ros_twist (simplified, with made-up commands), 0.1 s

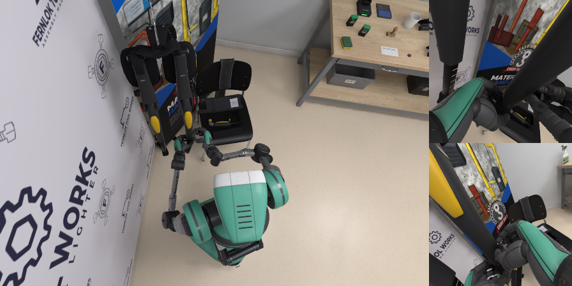R 509 40 1031, 63 60 -50, 71 -70 4, 17, tips 14 37 121, 21 65 124, 4 73 125, -13 66 122, -28 68 110. L 521 66 945, 28 -80 -53, -90 -42 15, 37, tips 15 -21 124, 21 -73 126, 4 -74 125, -13 -69 122, -28 -69 109. Base. Camera -19 242 2409, 30 -20 -93, -39 -92 7

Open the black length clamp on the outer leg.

right_twist: {linear: {x: 0.000, y: 0.000, z: 0.000}, angular: {x: 0.00, y: 0.00, z: 0.00}}
right_gripper: {position: 0.048}
right_thumb: {thumb_x: 0.009, thumb_y: -0.099, thumb_z: 0.009}
right_index: {index_x: -0.001, index_y: 0.031, index_z: 0.000}
right_middle: {middle_x: 0.000, middle_y: 0.021, middle_z: -0.001}
right_ring: {ring_x: 0.000, ring_y: 0.013, ring_z: 0.000}
right_little: {little_x: 0.000, little_y: 0.022, little_z: 0.000}
left_twist: {linear: {x: -0.001, y: 0.009, z: -0.022}, angular: {x: 0.00, y: 0.00, z: 0.00}}
left_gripper: {position: 0.022}
left_thumb: {thumb_x: 0.000, thumb_y: 0.000, thumb_z: 0.000}
left_index: {index_x: 0.000, index_y: 0.000, index_z: 0.000}
left_middle: {middle_x: 0.000, middle_y: 0.000, middle_z: 0.000}
left_ring: {ring_x: 0.000, ring_y: 0.000, ring_z: 0.000}
left_little: {little_x: 0.000, little_y: 0.000, little_z: 0.000}
cmd_vel: {linear: {x: 0.000, y: 0.000}, angular: {z: 0.00}}
